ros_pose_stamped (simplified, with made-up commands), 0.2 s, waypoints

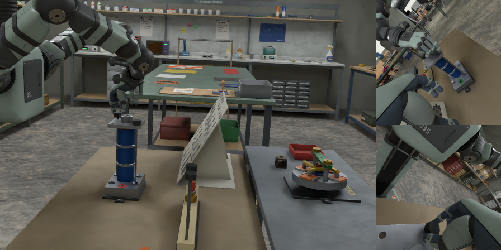R 400 -11 239, -1 3 -100, -71 71 3, 10, tips 14 24 104, 13 56 105, 6 38 53, -9 36 47. L 413 174 251, 0 0 -100, -26 97 0, 52, tips 12 -7 105, 20 -71 105, 5 -71 105, -9 -34 55. Base. Camera 677 -1355 502, -4 98 -21, 100 5 4
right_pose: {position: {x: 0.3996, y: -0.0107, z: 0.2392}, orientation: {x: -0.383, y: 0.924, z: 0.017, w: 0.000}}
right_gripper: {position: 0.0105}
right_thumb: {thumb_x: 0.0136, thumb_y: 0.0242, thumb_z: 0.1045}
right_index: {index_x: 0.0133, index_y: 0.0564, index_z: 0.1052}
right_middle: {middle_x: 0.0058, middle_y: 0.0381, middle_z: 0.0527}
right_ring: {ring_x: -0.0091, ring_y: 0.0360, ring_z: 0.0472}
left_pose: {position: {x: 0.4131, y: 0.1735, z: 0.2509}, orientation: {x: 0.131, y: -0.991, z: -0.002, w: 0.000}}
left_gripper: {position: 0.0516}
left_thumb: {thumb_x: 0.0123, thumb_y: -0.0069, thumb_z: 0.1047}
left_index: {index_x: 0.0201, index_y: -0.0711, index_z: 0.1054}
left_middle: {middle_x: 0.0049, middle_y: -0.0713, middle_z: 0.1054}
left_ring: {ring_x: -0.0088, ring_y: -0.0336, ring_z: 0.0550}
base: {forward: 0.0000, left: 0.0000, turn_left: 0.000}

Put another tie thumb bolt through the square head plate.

right_pose: {position: {x: 0.3984, y: -0.0108, z: 0.2351}, orientation: {x: -0.383, y: 0.924, z: 0.016, w: 0.000}}
right_gripper: {position: 0.0000}
right_thumb: {thumb_x: 0.0143, thumb_y: 0.0402, thumb_z: 0.0995}
right_index: {index_x: 0.0153, index_y: 0.0405, index_z: 0.1003}
right_middle: {middle_x: 0.0058, middle_y: 0.0373, middle_z: 0.0527}
left_pose: {position: {x: 0.4126, y: 0.1735, z: 0.2511}, orientation: {x: 0.129, y: -0.992, z: -0.001, w: -0.001}}
left_gripper: {position: 0.0530}
left_thumb: {thumb_x: 0.0125, thumb_y: -0.0065, thumb_z: 0.1047}
left_index: {index_x: 0.0200, index_y: -0.0716, index_z: 0.1054}
left_middle: {middle_x: 0.0049, middle_y: -0.0721, middle_z: 0.1054}
left_ring: {ring_x: -0.0088, ring_y: -0.0344, ring_z: 0.0540}
base: {forward: 0.0001, left: 0.0001, turn_left: 0.000}
